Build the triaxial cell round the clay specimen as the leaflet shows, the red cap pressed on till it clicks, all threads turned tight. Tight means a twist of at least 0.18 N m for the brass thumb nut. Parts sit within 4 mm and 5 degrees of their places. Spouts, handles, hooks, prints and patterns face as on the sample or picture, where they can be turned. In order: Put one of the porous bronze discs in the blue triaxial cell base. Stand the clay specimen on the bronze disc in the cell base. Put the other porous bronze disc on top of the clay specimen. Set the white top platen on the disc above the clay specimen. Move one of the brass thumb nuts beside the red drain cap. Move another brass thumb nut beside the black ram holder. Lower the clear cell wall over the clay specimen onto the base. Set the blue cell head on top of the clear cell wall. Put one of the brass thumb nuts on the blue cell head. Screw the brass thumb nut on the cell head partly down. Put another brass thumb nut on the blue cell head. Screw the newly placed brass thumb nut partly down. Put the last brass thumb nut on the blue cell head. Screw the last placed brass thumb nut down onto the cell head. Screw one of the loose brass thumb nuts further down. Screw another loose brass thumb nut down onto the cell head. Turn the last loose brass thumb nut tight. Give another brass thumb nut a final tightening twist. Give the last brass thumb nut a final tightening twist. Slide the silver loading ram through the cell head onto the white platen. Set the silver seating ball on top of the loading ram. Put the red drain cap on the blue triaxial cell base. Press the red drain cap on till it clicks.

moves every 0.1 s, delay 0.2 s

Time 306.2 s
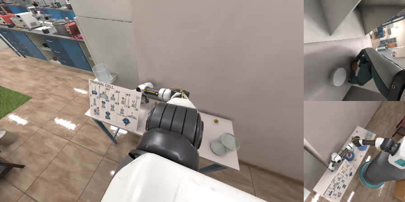C550 R463679407493591541402501481018t516523606i517569607m506543570r490540562l479540556e535600337 E431550

Rt501504498i501493498m500500497l500500498
Rt500505498m500500497r500501497l500501498
Rt500506498i501492497
Rt500507498i501491497m500501498l500501499
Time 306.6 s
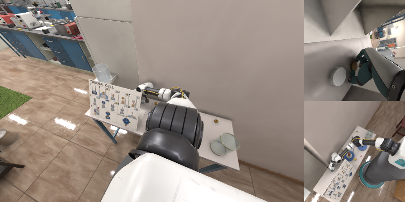C550 R463679407493591541402501481018t517523606i517569607m506543565r490540558l479540553e535600337 E431550

Rr500501499l500501499
R499497499
R499495498m500501499r500501499
R499491499
R500488499t500504498i501494498r499501499
R500488499t500502499i501496499
